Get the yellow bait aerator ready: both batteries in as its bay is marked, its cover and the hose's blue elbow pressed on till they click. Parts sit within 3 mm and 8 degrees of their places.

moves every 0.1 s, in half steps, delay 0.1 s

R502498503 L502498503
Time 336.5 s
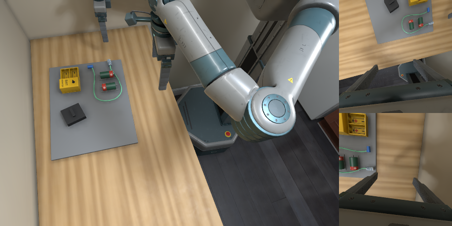C561 R442694463500600500482500598128e516653495 L506646368500600500482500598128e559594303

B501502504
B502507514
B504515528
B506523541
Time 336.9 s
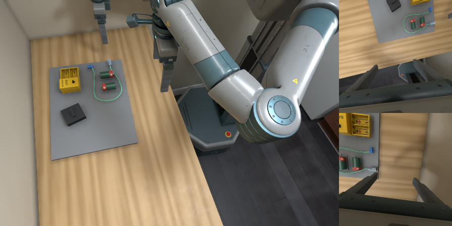C561 R441694454500600500478500598128e514653488 L509646362501600500478501598128e564594298

B508529553
B509534563
B510539572
B510542576
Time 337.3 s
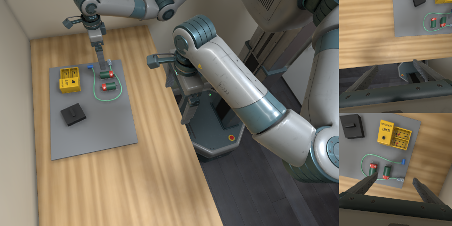C561 R444694407500600500461500592128e509653455 L526646328501600500461500592128e592594276

B510542578
B510541578
B510540575
R501498504 B509536568
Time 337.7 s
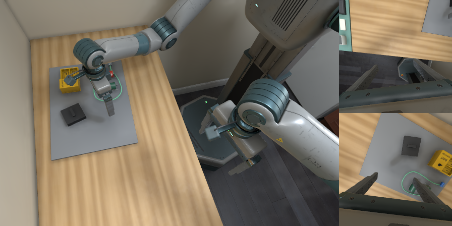C561 R459694351500600501442500581128e512653412 L557646292500600501442500581128e632594256

B508531558
B507525547
B505519535
B503511521
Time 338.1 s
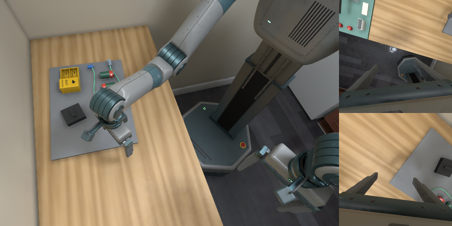C561 R475693317500600501431499572128e519653386 L581646273500600501431499572128e659594248

hold
hold
hold
hold
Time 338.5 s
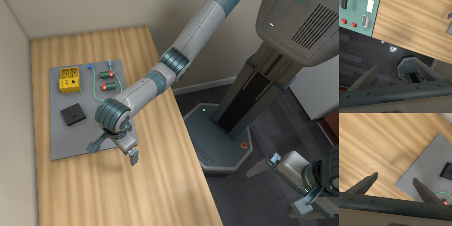C561 R476694315500600500430500571128e519653383 L582646272500600500430500571128e662594248

hold
hold
hold
hold
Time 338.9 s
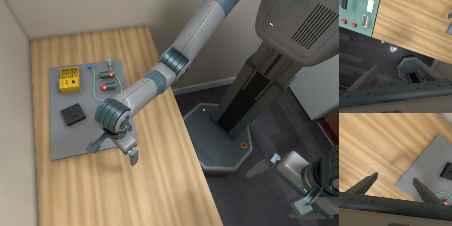C561 R477694314500600500430500571128e520653383 L583646271500600501430500571128e663594248

hold
R494500525500504500495
R486502548500508500485e479512538
R477504582500514500500e445516586
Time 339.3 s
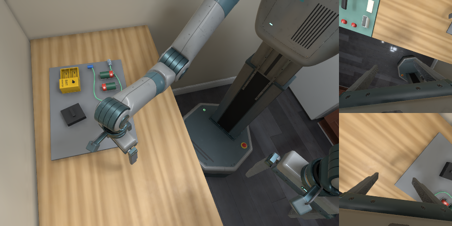C561 R475694319500600501432500573113e519654385 L583646272500600500430500571128e662594248

R467504610500520500489e421514622
R462506626500522500500e419510638
R461508634499524498490e435508636
R462508633499524498500e452506629
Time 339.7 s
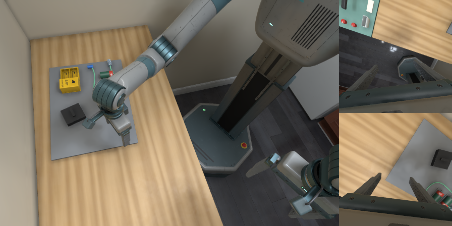C561 R469695339499600500442499581092e507657407 L582646272500600500430500571128e662594248

R462508633499524498490e456500628
R461506632500524497500e451486634
R460506633500524497489e444470642
R460506633500524497500e443454648
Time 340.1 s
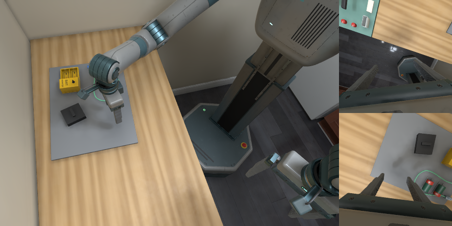C561 R462697361500600500454500589071e499656431 L583646272500600500430500571128e662594248

R461508632499524498490e447442650
R461506632500524500500e455432646
R463508630500524500491e472442633
R467514622499522498500
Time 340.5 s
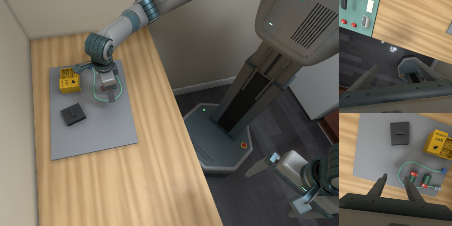C561 R455698383499600500467500594052e492646457 L582646272500600500430500571128e662594248

R470526607499520498500
R481538574499514498500
R488544541
R498534517
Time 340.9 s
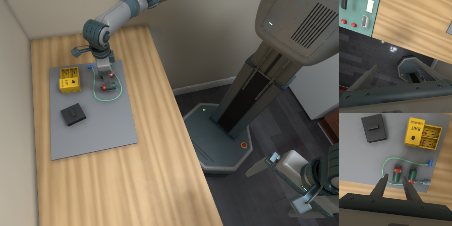C561 R452704395500600499474501597052e494644470 L582646272500600500430500571128e662594248

R501518504
R503504500501500502500
hold
hold
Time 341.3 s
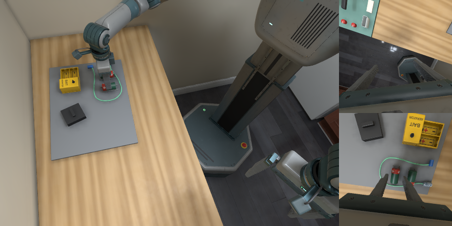C561 R452706396500600500475500597052e495645470 L582646272500600500430500571128e662594248

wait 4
R503496500
hold
hold
hold
R503512500
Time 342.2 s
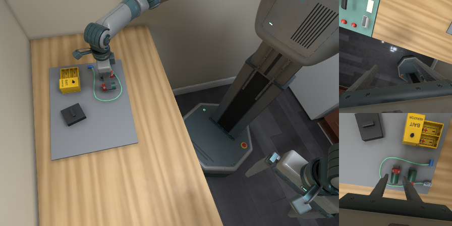C561 R452706396500600500475500597052e495645470 L582646272500600500430500571128e662594248

R502526499
R504538499
R504536499
R504526499
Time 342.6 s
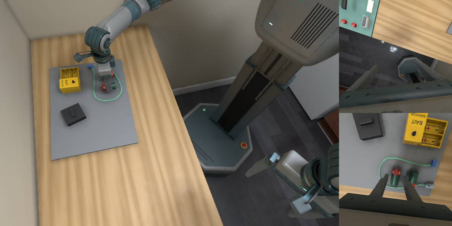C561 R452711395500600500475500597052e496647469 L582646272500600500430500571128e662594248

R503512500500500500460
R501502502500500500460
R501498502500500500460
R501498502500500500490
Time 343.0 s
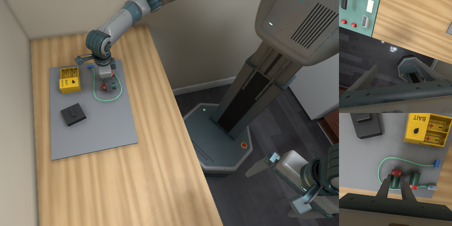C561 R452713395500600500475500597032e496647469 L582646272500600500430500571128e662594248

R501492502500500500490
R501472502500500500490
R497448502500498500500
R481424504500486500500
R460414510500470500500
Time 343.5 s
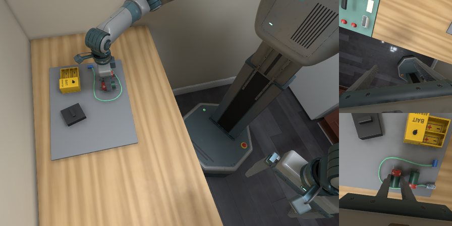C561 R452709395500600500474500597032e494645469 L582646272500600500430500571128e662594248

R435430516500442500500
R414456522500420500500
R399482526500404500500
R388492527498398501500
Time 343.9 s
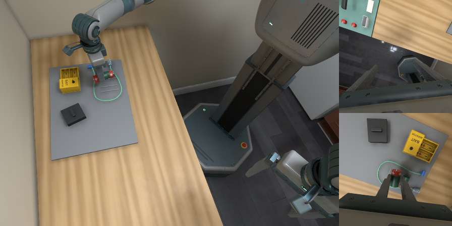C561 R441698398501600500442500582032e487636468 L582646272500600500430500571128e662594248

R383496528500396503500
R383496528498396504500
R389496528500398503500
R392498526500402503500e467454432
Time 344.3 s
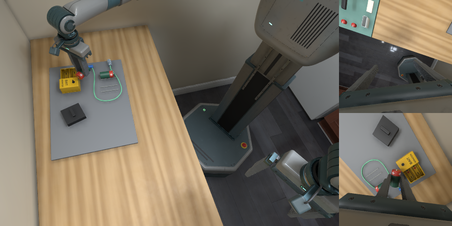C561 R421698403501600500406501534032e481628461 L582646272500600500430500571128e662594248

R404506525501410504500e468458427
R416516521501422504500
R442532513500446503500
R469544508500470503500
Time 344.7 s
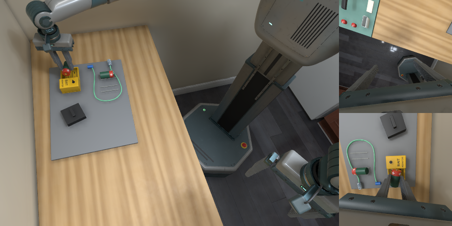C561 R404700407501600500401501484032e477622448 L582646272500600500430500571128e662594248

R491538502
R501522502
hold
R504498502
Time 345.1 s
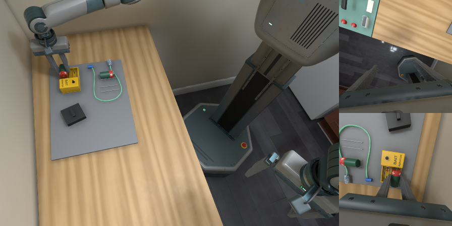C561 R401706408500600500403500476032e477623445 L582646272500600500430500571128e662594248

hold
hold
hold
hold
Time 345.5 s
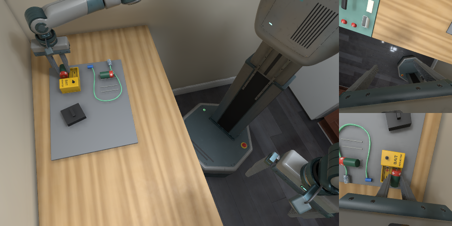C561 R401707407500600500403500476032e477623445 L582646272500600500430500571128e662594248

hold
hold
R506494501
hold
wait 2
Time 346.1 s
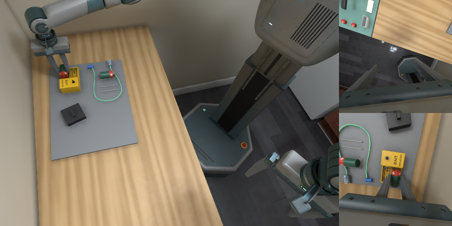C561 R402706407500600500403500476032e477623445 L582646272500600500430500571128e662594248

R504506502
R504516502497502500500
R504524502
R504524502
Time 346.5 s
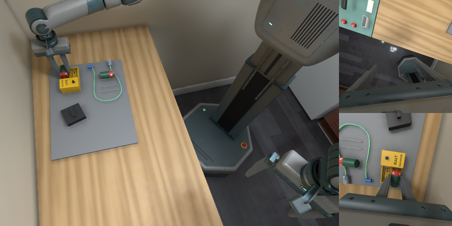C561 R402709408501600499403500476032e477624444 L582646272500600500430500571128e662594248

R504516499
R504508499500500503510
hold
R504494502
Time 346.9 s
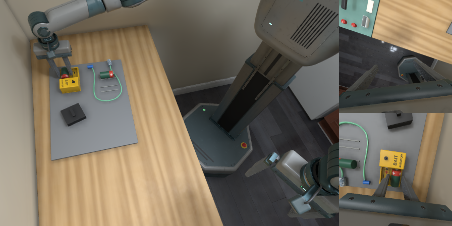C561 R402711408500600498403500476042e478625444 L582646272500600500430500571128e662594248

R504480499500500500500
R504466499
R504466499
hold
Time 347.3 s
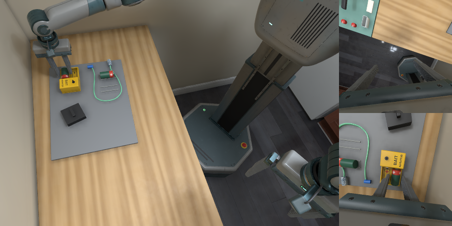C561 R402708407500600499403500476042e477624446 L582646272500600500430500571128e662594248

R504490502500500500495
R503496500500500500472
hold
hold
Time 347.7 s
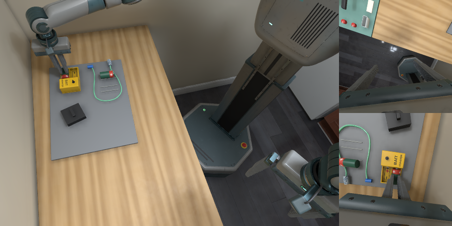C561 R402707407500600499403500476014e477624446 L582646272500600500430500571128e662594248

hold
R506500501
R506506501
R504514502500500500497
R503520500
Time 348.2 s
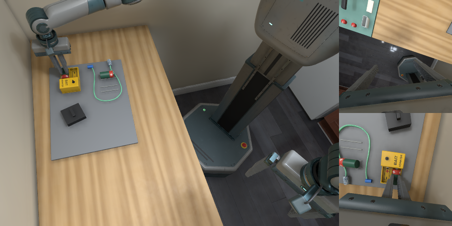C561 R402708407500600499403500476014e477624445 L582646272500600500430500571128e662594248

R503522500
R506524501
hold
hold
